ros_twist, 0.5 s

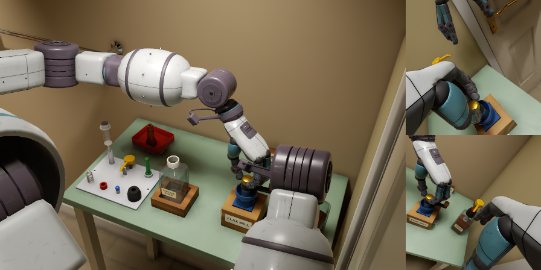R 484 -479 255, 0 0 -100, 100 0 0, 119, tips 21 -14 152, 30 130 154, 6 130 155. L 600 -294 166, 1 0 -100, 5 100 0, 20, tips 22 -38 153, 34 -77 153, 9 -80 154. Camera -100 -635 918, 65 44 -62, 57 -82 0

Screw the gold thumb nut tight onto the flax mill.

right_twist: {linear: {x: 0.000, y: 0.000, z: 0.000}, angular: {x: 0.00, y: 0.00, z: 0.00}}
right_gripper: {position: 0.119}
right_thumb: {thumb_x: 0.000, thumb_y: 0.000, thumb_z: 0.000}
right_index: {index_x: 0.000, index_y: 0.000, index_z: 0.000}
right_middle: {middle_x: 0.000, middle_y: 0.000, middle_z: 0.000}
left_twist: {linear: {x: 0.002, y: 0.001, z: -0.001}, angular: {x: 0.00, y: 0.01, z: -1.37}}
left_gripper: {position: 0.004}
left_thumb: {thumb_x: 0.005, thumb_y: 0.012, thumb_z: 0.004}
left_index: {index_x: 0.000, index_y: 0.001, index_z: 0.001}
left_middle: {middle_x: 0.001, middle_y: -0.007, middle_z: 0.004}
